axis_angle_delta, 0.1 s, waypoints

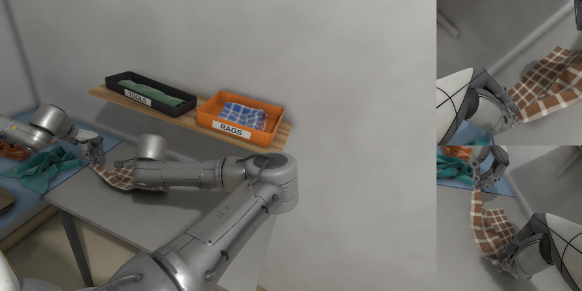R 567 64 134, -5 0 -100, 72 70 -3, 0, tips 17 44 134, 25 55 136, 6 56 137, -11 51 132. L 569 276 132, -6 0 -100, -99 9 6, 0, tips 18 -46 133, 25 -59 135, 7 -58 134, -12 -54 132. Base. Camera 62 -352 752, 78 25 -57, 38 -91 13

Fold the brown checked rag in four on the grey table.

right position: -1.2 -1.6 1.6; rotation: -0.19 0.98 0.00 1.6; thumb: 0.3 2.2 -0.9; index: -0.4 -1.4 -0.6; middle: 0.0 -0.9 -0.4; ring: 0.0 0.0 0.0
left position: -1.2 -1.7 1.7; rotation: 0.07 1.00 0.00 1.9; thumb: 0.1 -1.6 -0.7; index: -0.2 1.2 -0.4; middle: 0.0 0.3 -0.1; ring: 0.0 -0.1 0.0
base: 0.0 0.0 0.0
